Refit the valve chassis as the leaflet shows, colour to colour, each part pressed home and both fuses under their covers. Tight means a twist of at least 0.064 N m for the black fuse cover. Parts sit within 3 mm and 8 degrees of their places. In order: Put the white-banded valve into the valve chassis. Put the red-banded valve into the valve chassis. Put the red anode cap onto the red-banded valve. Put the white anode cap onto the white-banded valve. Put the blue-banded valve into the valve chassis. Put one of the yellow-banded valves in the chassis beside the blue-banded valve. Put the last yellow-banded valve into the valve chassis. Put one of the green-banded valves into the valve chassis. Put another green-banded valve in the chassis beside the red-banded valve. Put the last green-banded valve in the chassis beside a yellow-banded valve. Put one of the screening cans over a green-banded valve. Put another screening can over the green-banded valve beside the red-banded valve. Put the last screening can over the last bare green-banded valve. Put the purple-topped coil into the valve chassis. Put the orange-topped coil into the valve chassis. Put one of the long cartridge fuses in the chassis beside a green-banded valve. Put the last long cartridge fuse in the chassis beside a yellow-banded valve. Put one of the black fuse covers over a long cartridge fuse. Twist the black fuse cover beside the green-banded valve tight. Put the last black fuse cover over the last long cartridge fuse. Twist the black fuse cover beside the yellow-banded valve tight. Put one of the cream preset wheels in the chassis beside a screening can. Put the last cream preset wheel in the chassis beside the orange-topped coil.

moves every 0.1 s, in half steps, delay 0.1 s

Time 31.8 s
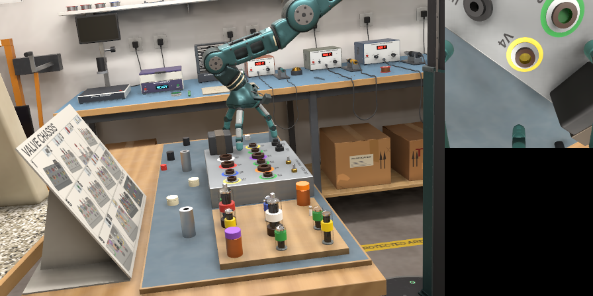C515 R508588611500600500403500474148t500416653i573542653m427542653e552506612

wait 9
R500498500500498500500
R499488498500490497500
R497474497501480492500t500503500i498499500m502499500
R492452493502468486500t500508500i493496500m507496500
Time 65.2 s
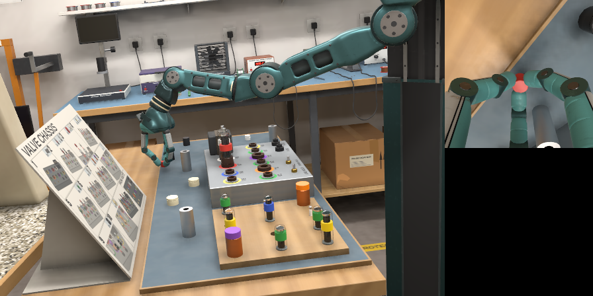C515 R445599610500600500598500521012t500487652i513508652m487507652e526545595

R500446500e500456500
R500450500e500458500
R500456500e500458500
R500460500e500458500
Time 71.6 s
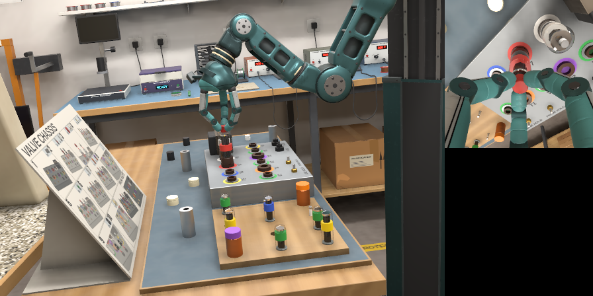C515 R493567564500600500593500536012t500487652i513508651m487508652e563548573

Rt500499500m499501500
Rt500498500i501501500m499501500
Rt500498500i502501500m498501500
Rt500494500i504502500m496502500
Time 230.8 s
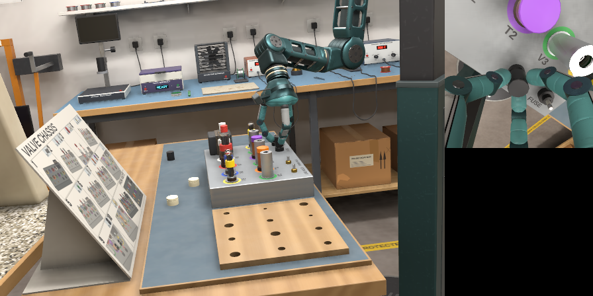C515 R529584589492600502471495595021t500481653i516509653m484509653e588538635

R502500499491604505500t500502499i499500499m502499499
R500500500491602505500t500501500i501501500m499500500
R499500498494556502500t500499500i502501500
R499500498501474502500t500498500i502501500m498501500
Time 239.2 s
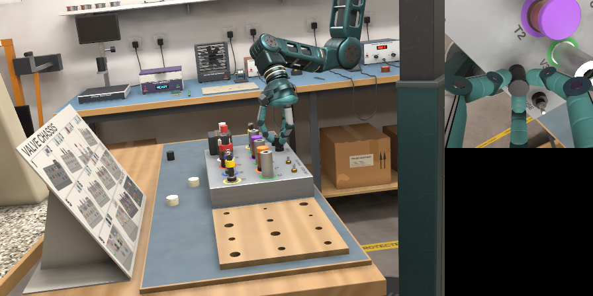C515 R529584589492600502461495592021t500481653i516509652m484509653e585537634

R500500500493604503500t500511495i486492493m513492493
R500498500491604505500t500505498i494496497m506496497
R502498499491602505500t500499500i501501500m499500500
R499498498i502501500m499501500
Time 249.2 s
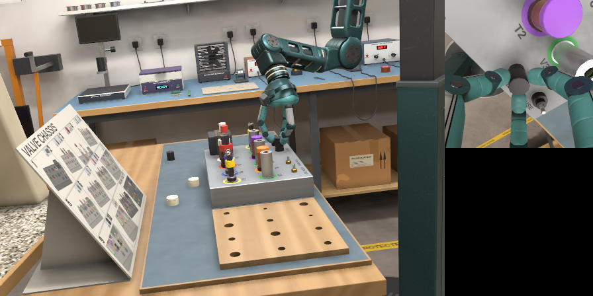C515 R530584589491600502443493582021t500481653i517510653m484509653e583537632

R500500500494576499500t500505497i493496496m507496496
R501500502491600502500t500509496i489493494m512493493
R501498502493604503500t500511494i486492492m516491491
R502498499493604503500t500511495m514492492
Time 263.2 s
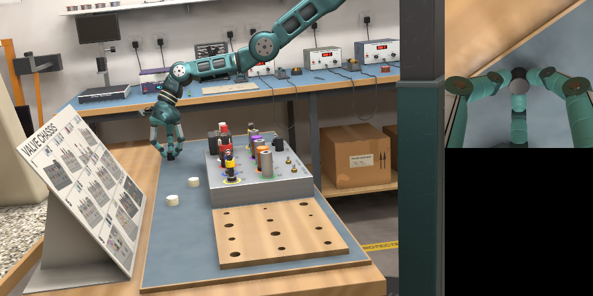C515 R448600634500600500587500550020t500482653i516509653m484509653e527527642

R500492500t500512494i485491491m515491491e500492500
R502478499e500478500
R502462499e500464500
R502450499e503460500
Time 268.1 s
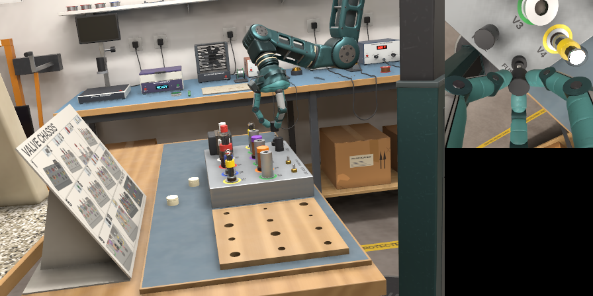C515 R528577604500600500460500592017t500483652i515509652m486508651e583537636

R500520500m515493492
R500522500m515493492
R500522500m515493492
R500518500m515493492
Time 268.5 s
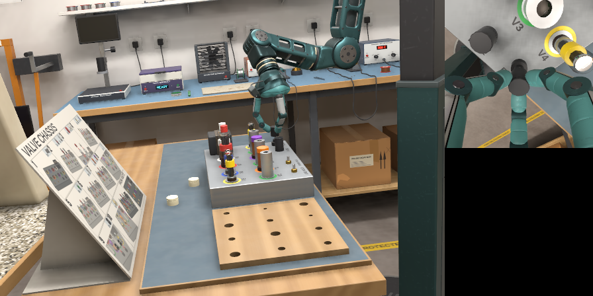C515 R528581604500600500460500592017t500483652i515509652m486508651e584537636

R500514500m515493492
R500508500m515493492
Rm515493492
Rm515493492
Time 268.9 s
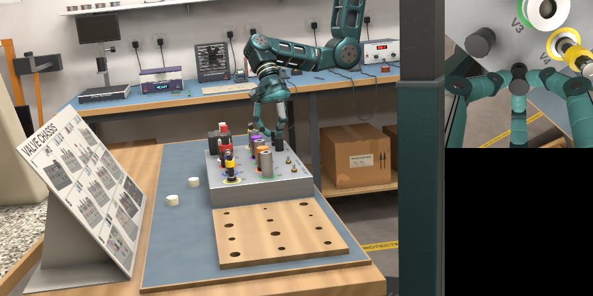C515 R528584604500600500460500592017t500483652i515509652m486508651e584537637

Rm515493492
Ri485491491m514493492
Ri486491492m514494493
R499502498500506500500t500509496m513494493
R499502498500536500500i486492492m513494493
R500500500501570502500m513494493
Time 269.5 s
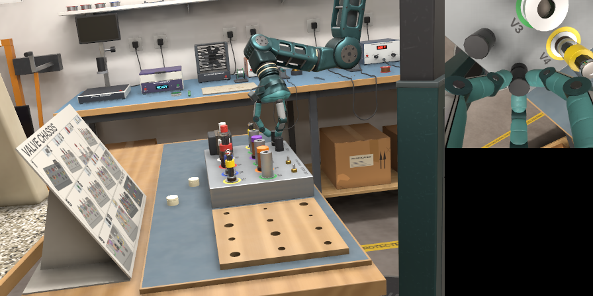C515 R528584604500600500465500594017t500483652i515509652m486508652e584537637

R500500500501588502500m513495493
R500502500500590500500i487492493m513495494
R500500500498588501500t500508496m513495494
R500500500500588500500t500506498i490494495m510496496
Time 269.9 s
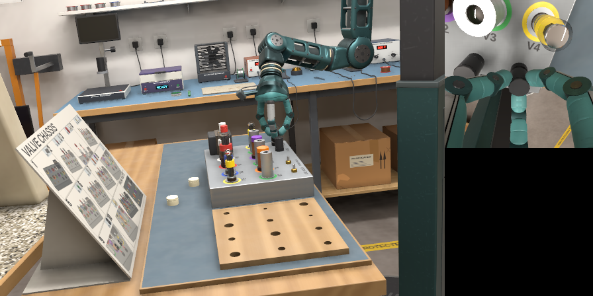C515 R528584604501600500529500596017t500483652i515509652m486508652e594538639

R500502500500590500500t500502499i497498498m503499498
R500500500500584503500t500499500i501500500m499500500
R501500502496552511500i501501500
R501500502495510517500t500498500i501501500m499501500
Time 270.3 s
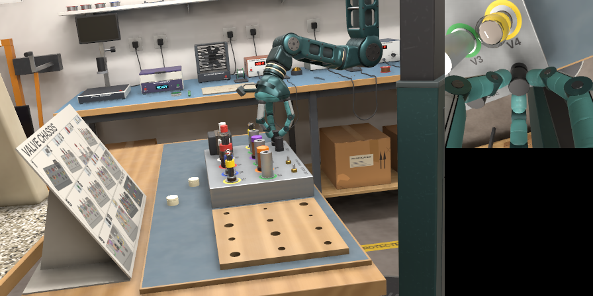C515 R528584604500600500577500564020t500481652i516509652m485509652e601538642

R501500502500462513500t500498500i502501500m498501500
R501502502505426506500t500498500
R498502501507406502500
R497500500508398501500
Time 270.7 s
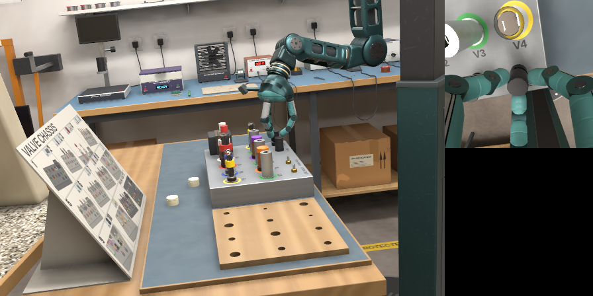C515 R528584604492600498554506584025t500479652i518510652m483510652e605538643

R499500498507396502500t500499500i501501500m498501500
R499500498507396502500t500501500i499500500m500500501
R498498501510396502500t500504500i497498500m503498500
R500498500508402501500m504498500
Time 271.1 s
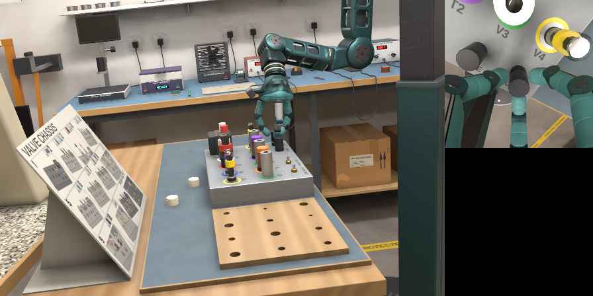C515 R528584604491600497488502599026t500478652i519511652m481511652e594538639

R500500500503468497500t500504500i496498500m505497500
R500500500497550497500t500499500i496498500m500500501
R501500502493592498500t500501500i499500500m502499499
R501500502490602498500t500505498i495497497m508496496
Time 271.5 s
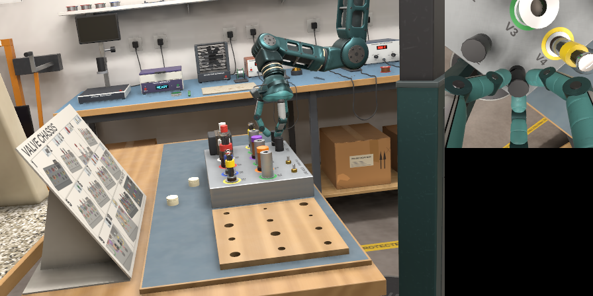C515 R528584604492600498467499594021t500481653i516509653m483510653e590538638

R501500502490604498500t500510496i490494494m512493493
R502500499492604499500i488493494m512493494
R502500499492600499500t500504498i496498498m504498498
R500498500492596499500t500499500i501501501m499501501
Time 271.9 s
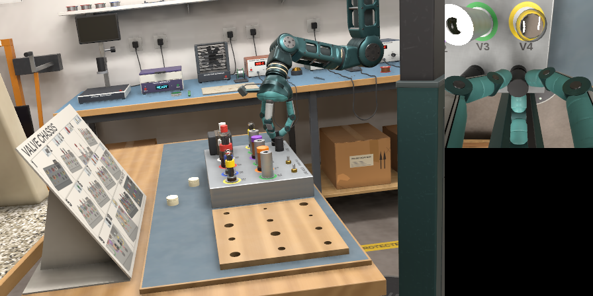C515 R528584604492600498551506586018t500482652i515509652m485509652e602538641

R499498498496546501500t500498501i502501501m498501501
R500498497503470503500t500497500i503502501m498501500
R500500500508420504500t500497500m497502500
R498502501508402504500t500496500i503502500m496502500
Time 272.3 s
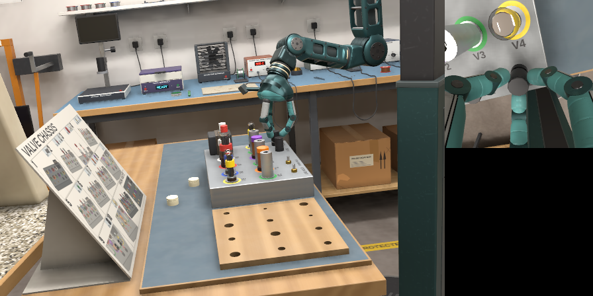C515 R528584604492600498560507580024t500479653i517510653m483510653e605538643

R497500500507396502500t500498500
R497500500508396501500
R500500500510396502500t500506500i495497500m505497500
R500500500510396502500
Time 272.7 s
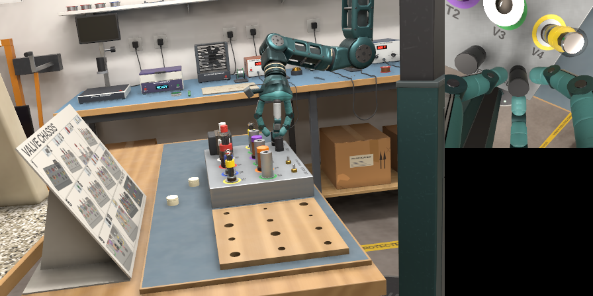C515 R528584604491600498486501599030t500477653i520511653m480512653e595538639

R500498500506436501500t500506500m506497500
R500498500500518497500t500506499i494497499m503498499
R498500501495580497500t500504498i494497497m506496497
R501500502490602498500t500507496i490495495m511493494
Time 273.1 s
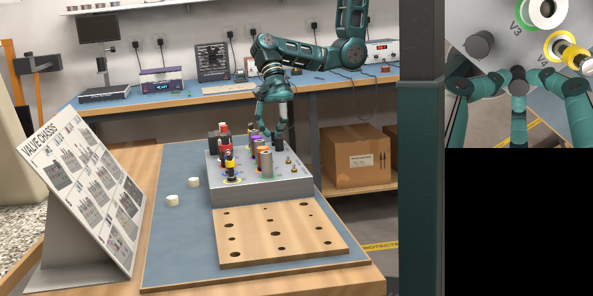C515 R528584604491600498468499595020t500482653i515509653m483510654e589538638

R501500502490604498500t500511494i486492492m516491491
R500500500490604498500t500512494i486492492
R500498500492600499500t500506497i492496496m508495496
R500498500493598501500t500501500i500500501m501500500
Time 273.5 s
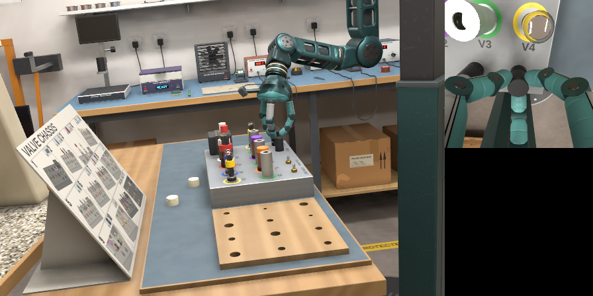C515 R528584604493600498545505589018t500483652i514508652m485509653e601538641

R499498498493572501500t500499500i501501500m499501500
R500498500498500501500t500498500i502501500m498501500
R500500500507434502500t500498500i502501500m498501500
R500502500510406502500t500497500i502501500m498501500
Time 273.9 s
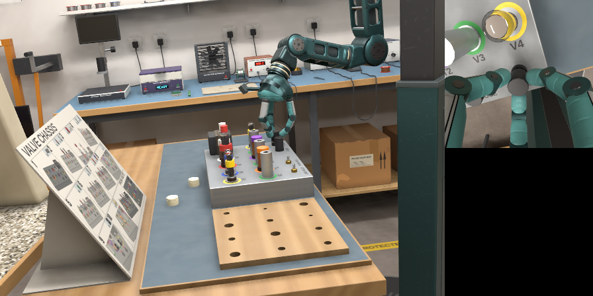C515 R528584604492600498565507575023t500480653i516509653m483510653e605538643

R499500498508398501500t500496500i504503500m497502500
R499500498507396502500t500497500
R500500500507396502500t500505499i496498499m504498499
R500500500508396501500m506497499
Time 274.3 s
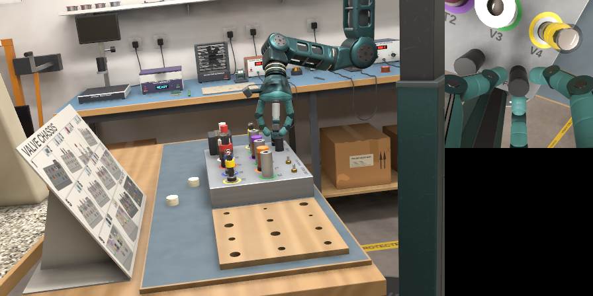C515 R528584604491600498494502600030t500476653i520511653m480512653e597538640

R500498500508410501500t500506500i495497500
R500500500502484499500t500499500i496498500m504497500
R500500500495562497500t500503498i496498498m504498498
R501500502492598496500t500507496i492495495m509495495
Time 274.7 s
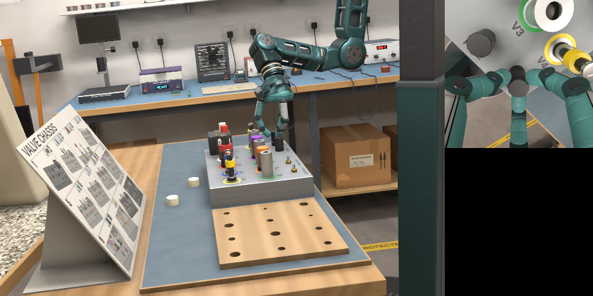C515 R528584604491600497455498589020t500481653i515509653m484509653e588538638

R503500500492604496500t500511495i487493492m514492492
R503500500492604499500
R503498500492604499500t500507497i491495495m510494495
R503498500492600499500t500502499i497498499m503498499
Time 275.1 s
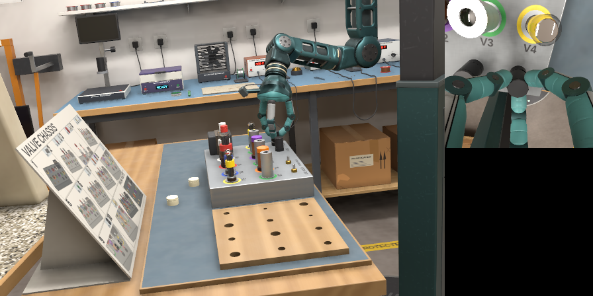C515 R528584604492600498537505593018t500482652i514508652m485509652e600538641

R502498499492592499500t500499500i501500500m499500500
R502498499496530501500t500498500i502501500m499501500
R502498499503456503500t500498500i502501500m498501500
R500500500508414504500t500498500i502501500m498501500
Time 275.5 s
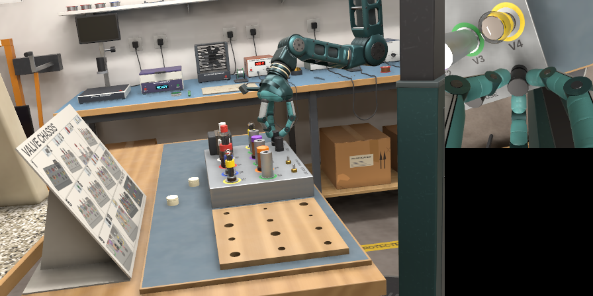C515 R528584604492600497569507572022t500480652i516509652m483510652e605538643

R499500498508400504500t500498499i502501500m498501500
R497500500508396504500i502501500m498501500
R498500501508396501500t500499500i500500501m501500500
R498500501508396501500t500503501i496498500m504498500
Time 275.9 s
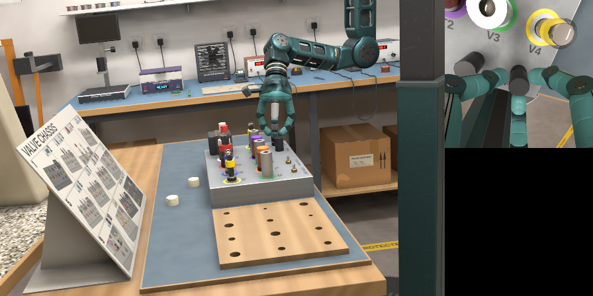C515 R528584604491600498502502600027t500477651i518510652m481511652e598538640

R497500500510398502500t500503501
R497500500506452501500t500504501i495497500m504497500
R500500500497536497500t500505500i499500500m500500499
R501500502492588496500t500505500
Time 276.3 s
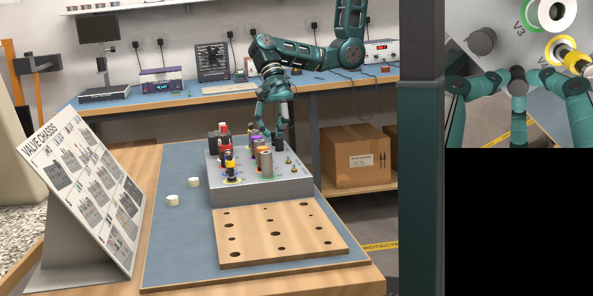C515 R528584604491600498456498590021t500481653i515509653m483510653e588538637

R503500500492602496500t500503498i495497497m506496497
R501500502493604498500t500506496i489494494m512493495
R500500500492604499500t500509495i485492492m515492493
R500498500492602499500t500505498i493496497m506497497
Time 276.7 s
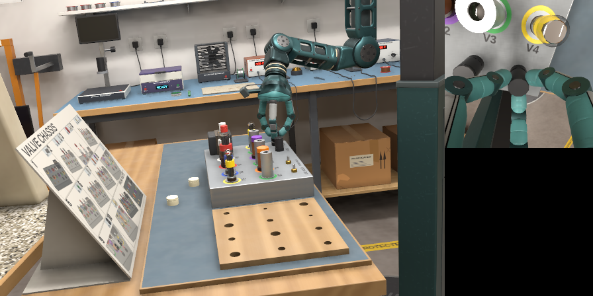C515 R528584604493600498530504595018t500482652i515508652m485509652e599538640

R500498500493596501500t500500501i501501501m498501500
R499498498494576502500t500499501i502501501m497502500
R499498498497540503500t500498500i503502500
Rt500498500i503502500m497501500
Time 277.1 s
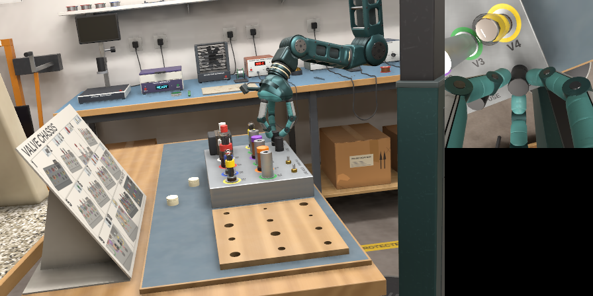C515 R528584604492600498578508562022t500481653i516509653m483510652e606538644

Rt500496500i503502500m497502500
Rt500496500i503502500
Rm499500500
R501500502500482500500t500499499
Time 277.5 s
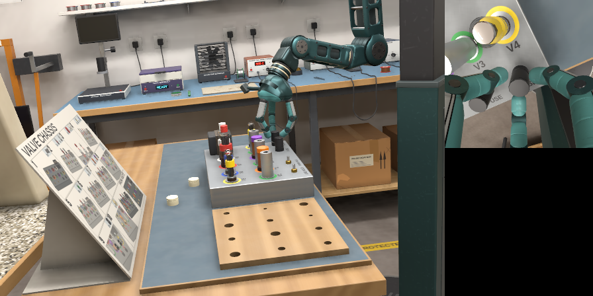C515 R528584604491600498581508558030t500477653i520511653m480512652e606538644

R501500502504444502500
R500500500508416501500
R499500498508404501500
R497500500507398502500
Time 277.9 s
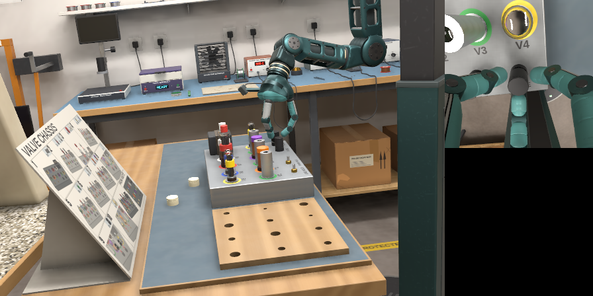C515 R528584604492600498547505588030t500476652i520512653m480512652e604538642

R498500501507396502500
R498500501510396502500t500503500i496498499m503498500
R500500500510396502500t500505500i495497499
R500498500507424499500i495497500m504498500
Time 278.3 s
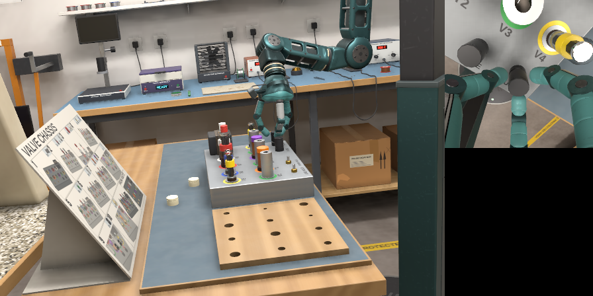C515 R528584604490600498471500596027t500478652i519511652m481511652e593538639

R500498500500502497500t500505500i496498500m504498500
R500500500495570497500t500505500i499499500m504498500
R501500502492600496500t500502499i497499499m502499499
R501500502490604498500t500504497i492496496m507496496
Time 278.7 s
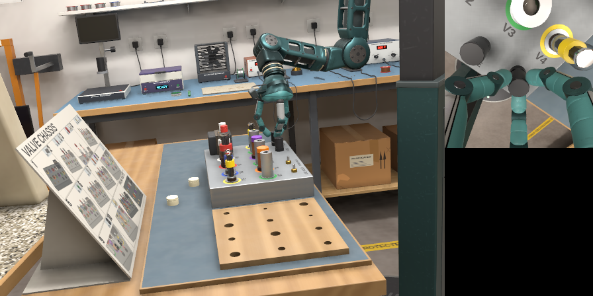C515 R528584604492600498483501599020t500482653i516509653m483510653e591538638

R501500502492604499500t500508495i487493493m512493493
R501500502492602499500t500506497i491495495m508495495
R502500499492598499500t500501500i499499500m501499500
R502498499493582501500t500499501i502501501m498501501
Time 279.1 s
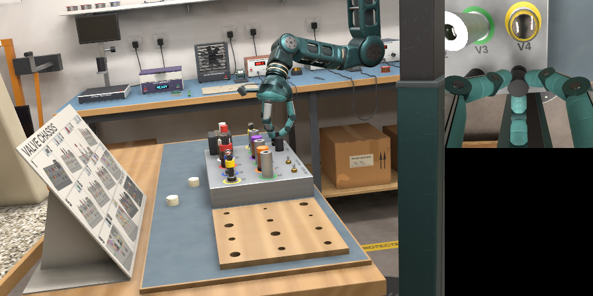C515 R528584604493600498557506582018t500482652i514508652m484509652e603538642

R502498499498516501500t500498501i503502501m498501501
R500500500505446503500t500498500m497502500
R498500501510410502500t500497500i503502500m497502500
R500500500510398502500t500496500i503502500m497502500
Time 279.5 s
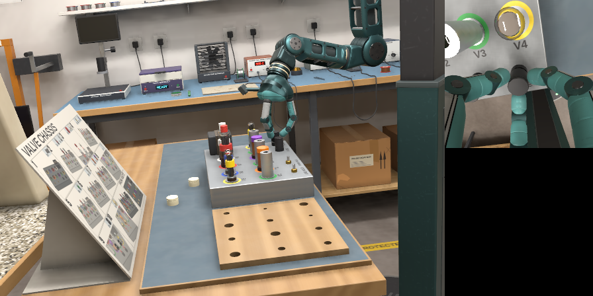C515 R528584604492600498554506584025t500479653i518510653m482510652e605538643

R497500500507396502500t500497500
R497500500507396502500t500503500i498499500m502499500
R498500501510396502500t500506500i495497500m504497500
R500498500510402502500t500506500
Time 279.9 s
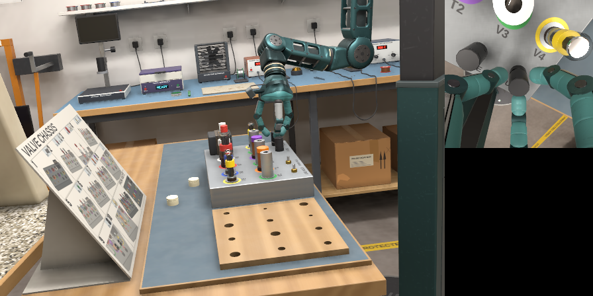C515 R528584604491600497479501598027t500478653i519511653m481511653e594538639

R500498500504468499500t500506500i495497500m505497500
R500500500496548495500t500501500i499499500m505497500
R501500502492592496500t500504498i495497498m504498498
R501500502490604498500t500508496i490494495m509495495
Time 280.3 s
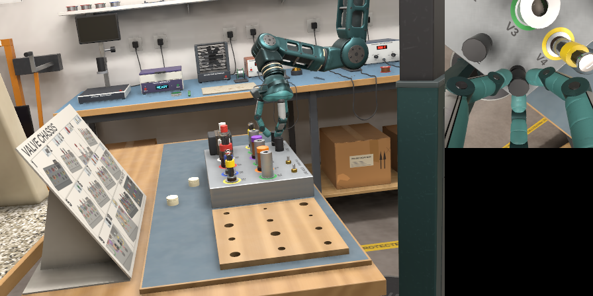C515 R528584604492600498475500597020t500482654i516509653m484509654e590538638

R500502500492606499500t500512494i485491492m514492492
R500500500492604499500t500511495i488493493m511493494
R500498500492600499500t500504498i495497498m504497498
R500498500492596499500t500499501i501501501m499500501
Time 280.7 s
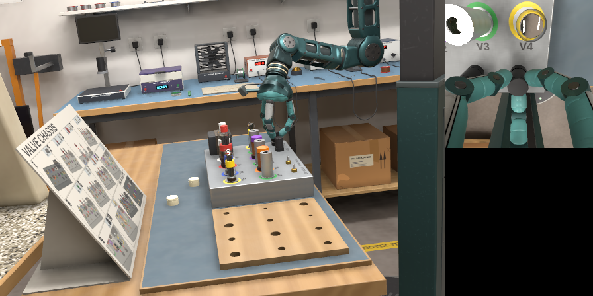C515 R528584604493600498551506586018t500482653i514508652m485509652e602538641

R499498498496546501500t500498500i502501500m498501500
R499500498503468503500t500498500i503502500m498501500
R500500500508420504500t500498500m498501500
R500500500508402504500t500496500i505503500m496502500
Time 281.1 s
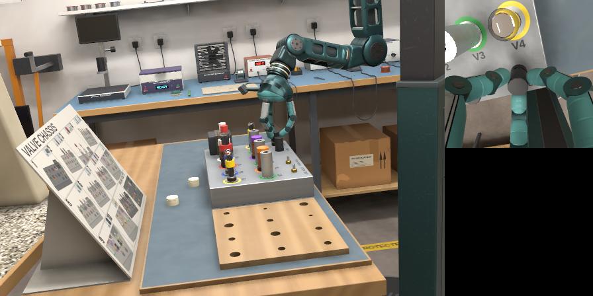C515 R528584604492600498559506580023t500480653i517510653m483510653e605538643

R499500498507396502500t500497499i504502500
R497500500508396501500i502501500m498501500
R498500501508396501500t500507500i495497500m505497500
R500500500508398501500t500506500m505497500
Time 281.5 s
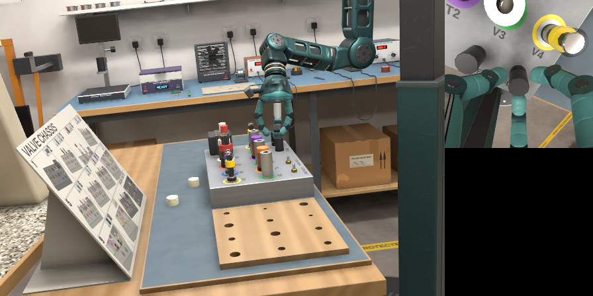C515 R528584604491600498486501599030t500477653i520512653m480512653e595538639

R500500500506436501500t500506500i495497500m505497500
R500500500499518498500t500501499i494497499m505497499
R498500501495580497500t500503499i497498499m503498499
R501500502492600496500t500507497i493496496m508495496
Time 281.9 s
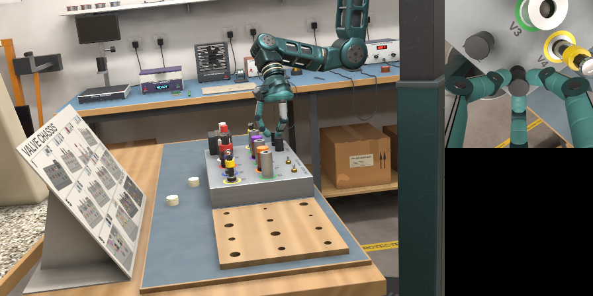C515 R528584604491600498468500595020t500481653i515509653m483510653e589538638

R501500502490604498500t500512495i488493493m513492493
R501500502492604499500t500513494i486492492m515491492
R500498500492602499500t500507497i492495496m508495496
R501498502492598499500t500500499i500500501m500500501
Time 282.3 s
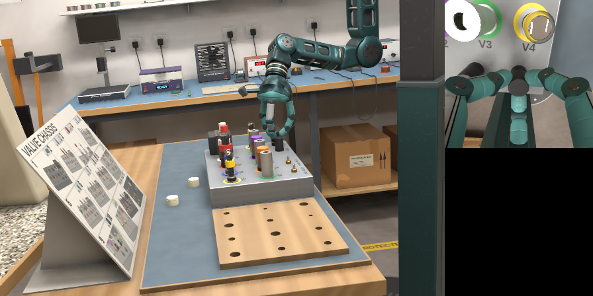C515 R528584604492600498536505593018t500482653i514508652m485509653e601538641

R500498500493570501500t500498500i501501500m499501500
R500498500500500503500t500498500i502501500m498501500
R500500500507436502500t500498500i502501499m498501499
R500500500510406502500t500497500i503502500m497502500
